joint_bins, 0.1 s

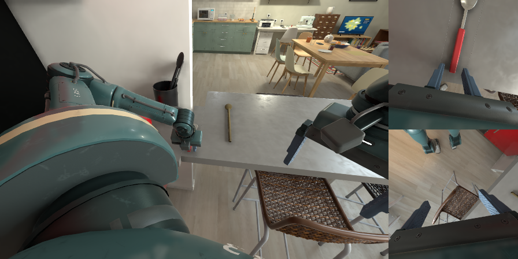R joints 105 6 -81 97 -74 99 -86, 348 54 1174, 0 0 -100, 0 100 0, 110. L joints 39 93 -69 124 53 -63 -91, 340 452 922, 24 24 -94, 71 -71 0, 40. Torso joints 473. Camera 80 68 1411, 46 61 -64, 80 -60 0

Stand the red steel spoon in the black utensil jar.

128 128 128 128 128 128 128 255 128 128 128 128 128 128 128 92 128
